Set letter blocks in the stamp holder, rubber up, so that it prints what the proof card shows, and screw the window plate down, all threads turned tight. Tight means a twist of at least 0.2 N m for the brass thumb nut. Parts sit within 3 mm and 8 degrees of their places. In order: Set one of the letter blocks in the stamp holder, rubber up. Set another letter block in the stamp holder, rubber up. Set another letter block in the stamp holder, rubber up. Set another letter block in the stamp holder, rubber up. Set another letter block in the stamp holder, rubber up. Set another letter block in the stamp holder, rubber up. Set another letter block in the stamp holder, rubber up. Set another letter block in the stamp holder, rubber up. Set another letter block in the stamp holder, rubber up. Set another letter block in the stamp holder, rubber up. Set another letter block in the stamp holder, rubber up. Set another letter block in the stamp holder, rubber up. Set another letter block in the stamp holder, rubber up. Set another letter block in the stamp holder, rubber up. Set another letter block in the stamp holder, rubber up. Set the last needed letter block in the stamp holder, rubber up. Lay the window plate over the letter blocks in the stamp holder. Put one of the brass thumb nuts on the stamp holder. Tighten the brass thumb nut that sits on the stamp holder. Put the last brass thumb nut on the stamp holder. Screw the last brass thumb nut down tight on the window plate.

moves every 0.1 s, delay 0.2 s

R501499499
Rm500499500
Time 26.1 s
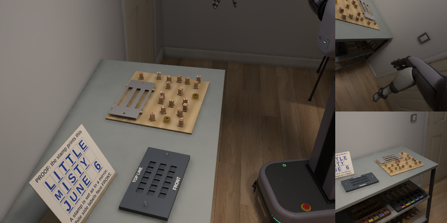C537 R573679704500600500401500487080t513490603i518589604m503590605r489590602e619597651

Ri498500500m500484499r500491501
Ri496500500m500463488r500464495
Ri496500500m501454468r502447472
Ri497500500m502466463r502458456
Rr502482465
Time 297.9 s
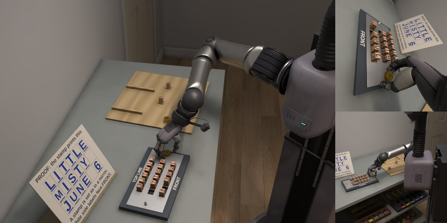C537 R505722493502600501416502446030t512518605i520560606m506562606r492534555e546669576

R498499500499442501500
R498498500499441501500
R499498499499438500500m500498500
R500498499499434500500
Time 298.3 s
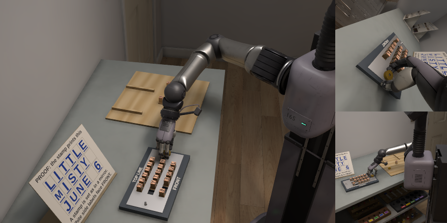C537 R504723494501600501471501404030t512518605i520561606m505561605r492534556e550668578

R500498499499432500500
R499498499499432500500
R499498498499433500500m500498499
R500499497499433499500
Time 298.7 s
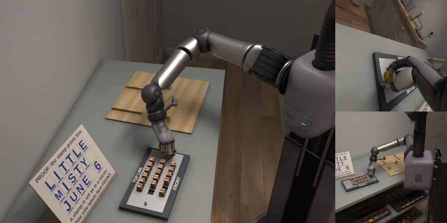C537 R503722495500600501558501419030t512518605i520561606m505561606r492534556e532653564

R500499497499433499500
R501499497499433499500
R502499498500433500500e485494455
R504499498500438500500m500500501
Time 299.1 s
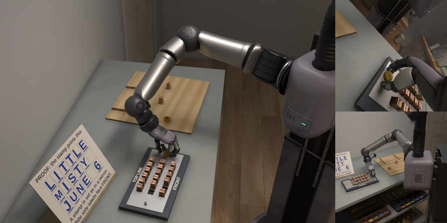C537 R503722494500600500598500478029t512518605i520561606m505560605r492534556e522645548

R503499499500458500500m500501501
hold
Rm500501500
hold
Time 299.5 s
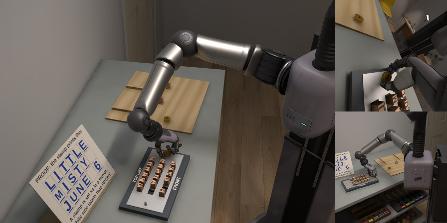C537 R503722493500600500590500543029t512518605i520561606m505560606r492534556e518643535

hold
Re500504503
Re500510507
Re500516510
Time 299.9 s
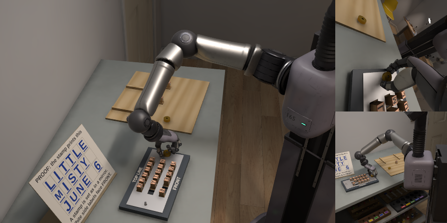C537 R503722494500600500589500545030t512518605i520561606m505561605r492534556e518642534

Re500518510
Re501522512
R501499499e501521510
Re501520509
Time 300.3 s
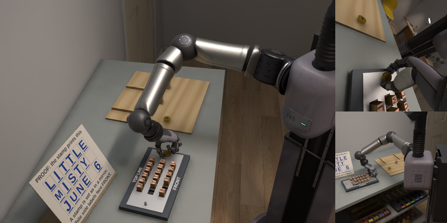C537 R503722494500600500589500545030t512518605i520561606m505561605r492534556e518647537

Re501516507
hold
hold
hold
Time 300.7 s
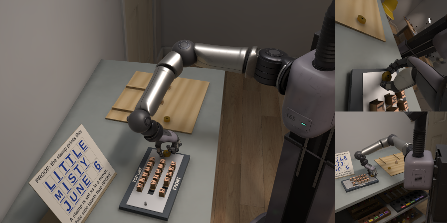C537 R503722494500600500590500545030t512518605i520561606m505561605r492534556e518655540

hold
Rt500506500i500494500m500494500
hold
Rt500506500i500494500m500494500
Rt500502499i500499499m500499499
Rt502517495i499493498m500493497r500500499
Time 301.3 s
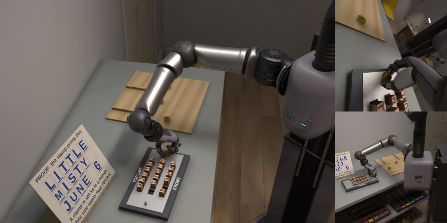C537 R503722493500600500590500544023t512521605i520556606m505557606r492534556e518655540

Rt503529488i498486495m499487494r500500497
Rt505536482i498483493m499484492
Rt504535483i498483493m499484492r500500498
Rt503535483i498482493m499483492r500500498
Ri497483494r500500498
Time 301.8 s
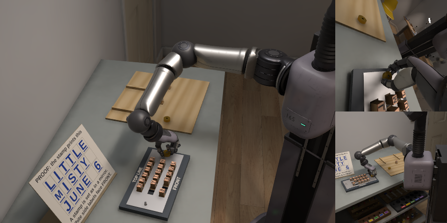C537 R503722494500600500590500544017t513524604i520554605m505554605r492534553e518655540

R503498499500501500500t503533484i497485494m500484492r500500498
R503498499500506500500t503531486i497487495m502486494r500500498
R503499499500512500500t502528488i497488496m502488495r500500498
R503499499500517500500t502526489i497489496m502489495r500500498
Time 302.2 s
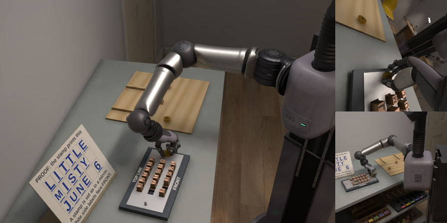C537 R503722493500600500591500542016t513524604i521553605m503554604r492534550e518655540

R502499499500517500500t502524490i497490496m501489495r500501498
R502499499500512500500t502523492i497490497m500490496
Rt503522492i497491497
Rr499501499
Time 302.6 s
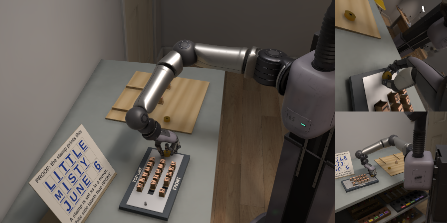C537 R503722494500600500596500526018t511523604i521553605m505554605r492534548e519655542

Rt505522493m500490496
Rt506523492i498490497m500489496r500501499
R502499498500502500500t506525491m500489495
R502499498500508500500
R502499498500515501500t506525491i498489496
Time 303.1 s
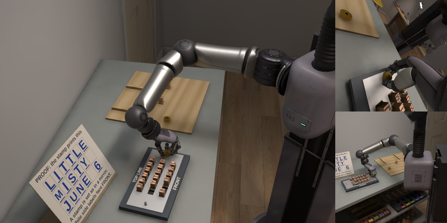C537 R503722494500600500597500524018t510523604i520553605m505554605r491536547e519655543

R502499498500520501500
R502499498500520500500
R502498498499514500500
hold
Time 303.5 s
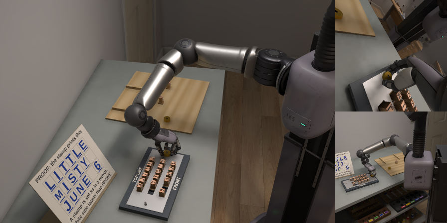C537 R503722494500600500600500509018t510523604i520553605m505554605r492536547e520655545

hold
hold
R502499497500506500500t508526490
R502499497500513500500
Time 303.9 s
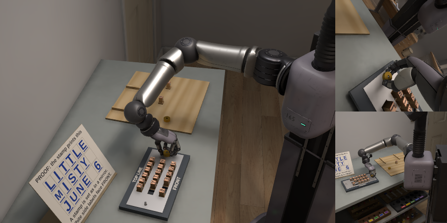C537 R503722494500600500600500497017t510523604i520553605m505554605r492536547e521655547

R502498497500517500500
R502498498500517500500
R502499498500512500500
hold
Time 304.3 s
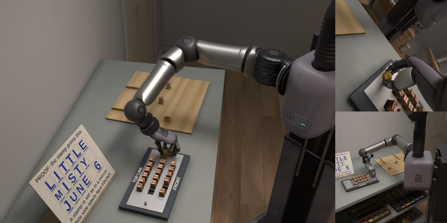C537 R503722494500600500599500483017t510523604i520553605m505554605r492536547e522655550

hold
Rt510526490
hold
R502498498500502500500
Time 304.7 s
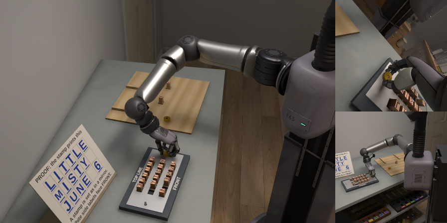C537 R503722494500600500597500476017t509523604i520553605m505554605r492536547e523655551

R502498498500507500500
R502499497500513500500
R502499497500511500500
hold
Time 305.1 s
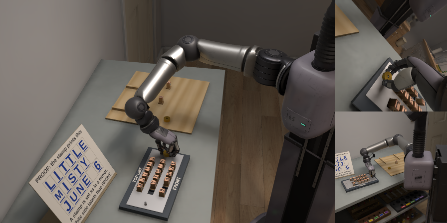C537 R503722493500600500596500473017t511523604i520553605m505554605r492536547e523655551

hold
hold
R501498498499505500500
R501498498499509500500t511526490i498489496
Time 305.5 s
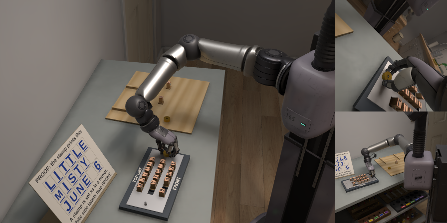C537 R504722493500600500594500465017t510523604i520553605m505554604r492536547e524656553

hold
hold
hold
R502499498500505501500
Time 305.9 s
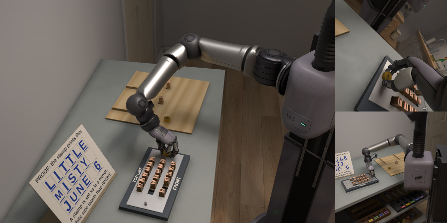C537 R503722493501600500591499458017t511523604i520553605m505554604r492536547e525656554

R502499498500508501500
R502499498500508500500
hold
hold
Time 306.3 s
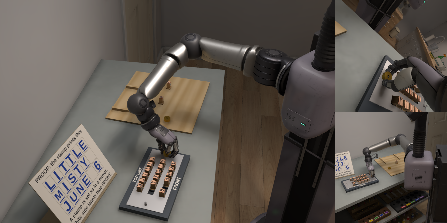C537 R504722493500600500588500453017t511523604i520553605m505554604r492536547e525656556

hold
R501498498500504500500
R501498498500508500500
hold
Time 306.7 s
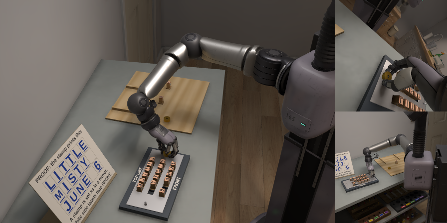C537 R504722493500600500587500451017t511523604i520553605m505554604r492536547e526656556

Rt511526489i497488495m500490496
hold
hold
Rt506514496i499494498m499495498
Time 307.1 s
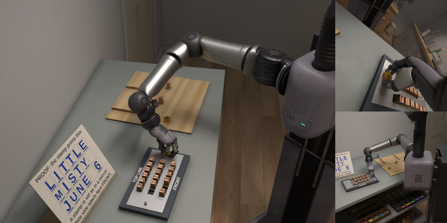C537 R504722493500600500584500446018t511523604i520553605m506554605r492536547e526656557

Rt500500501i501500500m499500500
Rt500499500i500501500m500501500
R501499498t501498500i500503500m500503500
Rt501498499i500504500m500504500
R501500499500501500500t501497499i500505500m500504500r500499502
Rt501497500m500503500r500498505
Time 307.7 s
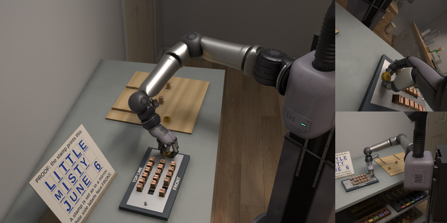C537 R504722493500600500584500446024t511519605i520555605m505556605r492536547e526656557

R501499500t501499500r500498506
Ri500501500r500499505
Rt501501500r500500504
hold
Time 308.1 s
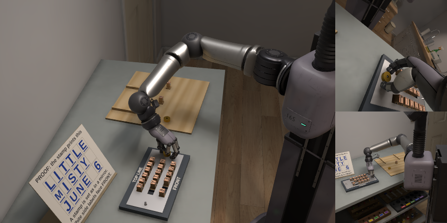C537 R504722493500600500584499445030t512517604i520559605m505560605r492534551e526656557

Rm500501500
Ri500501500r500500501
hold
R501499499500498500500
R500499500500494500500
R500500500500483501500
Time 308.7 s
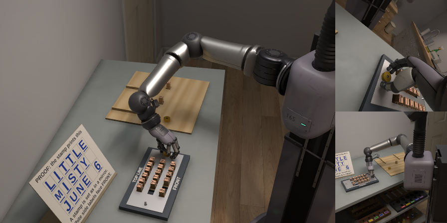C537 R504722493500600500584499446030t512518604i520561605m505561605r492534555e526656557

R500500500500468501500
R500500499500456500500
R499499499501450500500
R500499499501448500500
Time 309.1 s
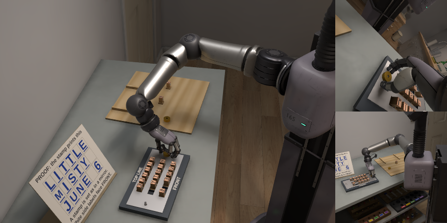C537 R503722493500600499595500469030t512518604i520561605m505561605r492534555e524655554

R502499499500447500500
R503499499500457500500
R502499499500475500500
hold
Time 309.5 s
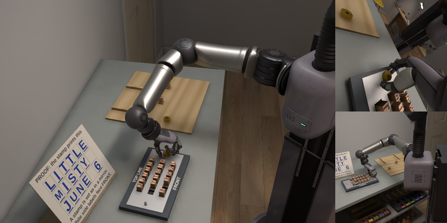C537 R503722493500600500595500532030t512518604i520561605m505561605r492534555e519654542

R501499500
hold
hold
R501499500t500508500i500493500m500492500
R501499502t500504500i499499500m500499500
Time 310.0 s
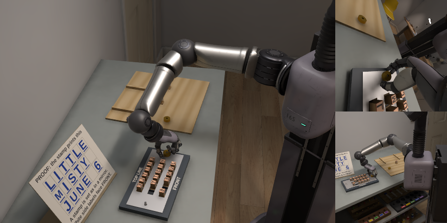C537 R504722493500600500589500545030t512518604i520561605m505561605r492534555e518653539

Rt501515497i499493499m500494498r500500498
Rt500499500i500496500m500496500r500500501
Ri500497501m500497501r500500501
Rt502509498i500498500m500498500r500500501
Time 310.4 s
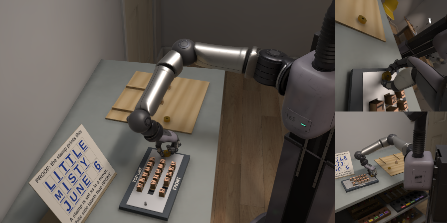C537 R503722493500600500589500545021t512522604i520556605m505556604r492534555e518653539

R501500500500506500500t503525491i499492497m499493496r500500498
R500500499500512500500t505537483i498486494m499487493
R501499500500517500500i498485494m499486493r500500497
R502499501500517500500t507535484i497483494m500484493
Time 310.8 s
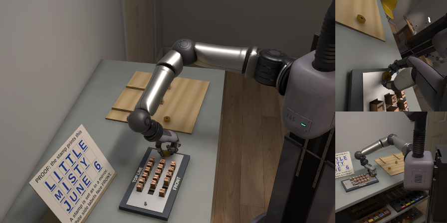C537 R503722493500600500592500540018t510524603i520555605m505555604r492534554e518653540

R502499501500512500500t508534484r500500498
Rr500500498
Rt510532485i498485494m498485493r500500498
Rt510530487i498487495m498486494r500500498
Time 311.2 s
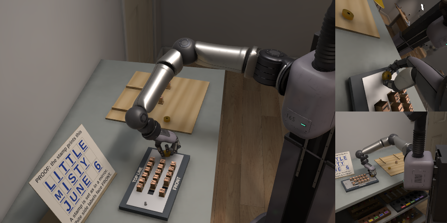C537 R503722493500600500597500525017t508524604i520554605m507555604r492534552e519653542

Rt510528488i498488495m498487494r500500498
R502499500500502500500t510526489i498489496m499489495r500500498
R502499500500509500500t510526490r500501498
R502499500500517500500t511526490
R502499501500522500500
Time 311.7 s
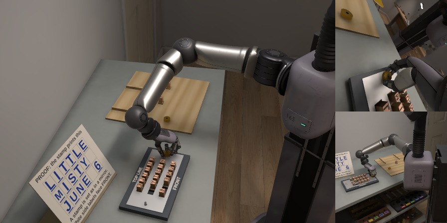C537 R503722493500600500597500524017t508524604i520554605m505554604r492534549e519653542

R502499501501522500500r500501499
R502499500500516500500
hold
Rt510527489m499487495
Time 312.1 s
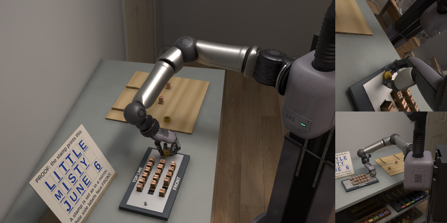C537 R503722494500600500600500502017t510524604i521553604m505555604r492535548e520653546

hold
hold
R502499498500505500500t512527488m499487494r500501500
R502499498500508500500
R502499498500507500500
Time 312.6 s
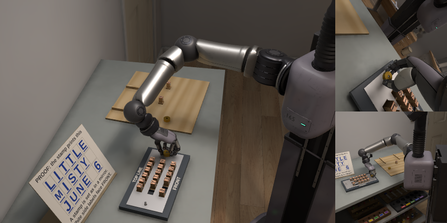C537 R503722494500600500600500495017t509524604i521552604m505555605r492536547e521654547

hold
Rt512529488i497489496m500486494
hold
Rt513529488i497488496
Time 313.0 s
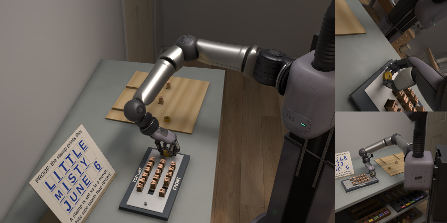C537 R503722494500600500599500488017t509524604i521553604m505555604r492537547e521654548

Rt510522492i498491497m500490496
Rt504508498i499497499m500496499
Rt500499500i500501500m500501500
Rt500498500i500502500m499502500
Rt501498500i500503500m499503500
Rt501497500i500504500m500504500
Rt502496500i499505500r500498504
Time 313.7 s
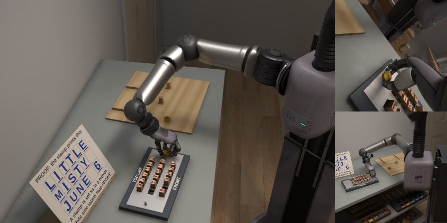C537 R503722493500600500599500488022t509521604i522555605m505557605r492537547e521654548

Rt503497500r500497505
Rr500498506
Rt502500500r500499504
Ri499500501m500501501r500500503
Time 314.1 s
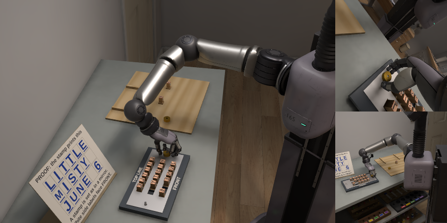C537 R503722493500600500599500488030t512517604i521560605m505560605r492534552e521654548

Rr500500502
hold
hold
R501488500t500497501i500503500m500503500
R501477502500502501500
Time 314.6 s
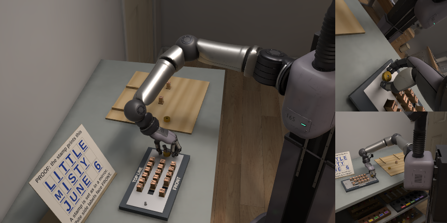C537 R503722493500600500599500488030t512518604i520560606m505561606r492534555e521654548

R501471516500511501500t500498500
R502473533500521500500
R501482551500532500500
R501491562500538500500
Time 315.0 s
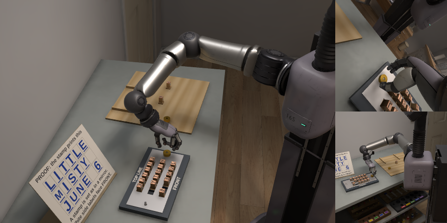C537 R503715496500600500598500480036t512515605i520563606m505564606r492534555e523652552

R501497567500541499500
R501499567500542499500e557521547
R501500565501542499500
R501501562501539500500
